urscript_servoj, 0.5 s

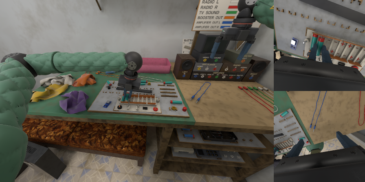R joints 100 52 -70 102 -78 115 -126, 727 -306 1087, 0 0 -100, 0 -100 0, 110. L joints 99 47 -90 129 94 -102 89, 588 167 876, 4 19 -98, 14 -97 -18, 17. Torso joints 455. Base. Camera 148 17 1232, 80 17 -57, 21 -98 0
servoj([1.7448, 0.9043, -1.2242, 1.7781, -1.3547, 2.0126, -2.2011]) # right
rq_move(0) # right
servoj([1.7270, 0.8277, -1.5654, 2.2470, 1.6472, -1.7788, 1.5451]) # left
rq_move(215) # left
set_torso([0.455])
set_base([0.000, 0.000, 0.0000])

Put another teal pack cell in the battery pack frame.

servoj([1.7458, 0.9039, -1.2238, 1.7775, -1.3540, 2.0135, -2.2010]) # right
servoj([1.7151, 0.8268, -1.5873, 2.2186, 1.6825, -1.7606, 1.5164]) # left
rq_move(255) # left
set_base([0.000, 0.000, 0.0003])
